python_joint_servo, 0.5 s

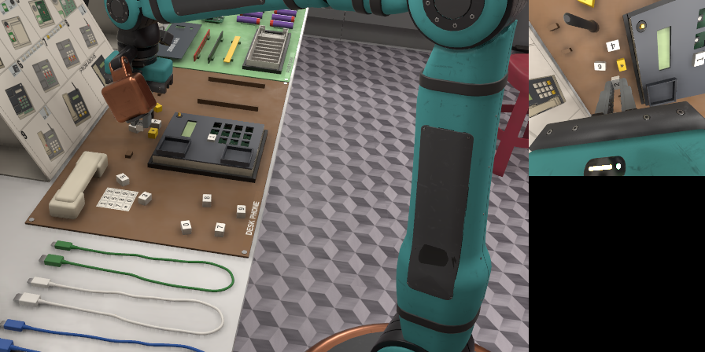R joints 7 3 108 0 69 -112, 668 -71 47, 0 0 -100, -96 -27 0, 13. Camera 49 745 635, 33 -75 -57, -89 -45 8
arm.servo_j([0.117, 0.058, 1.877, 0.001, 1.203, -1.960])
arm.gripper.move(0.013)

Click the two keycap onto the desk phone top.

arm.servo_j([0.240, -0.076, 1.995, -0.001, 1.226, -2.127])
arm.gripper.move(0.000)
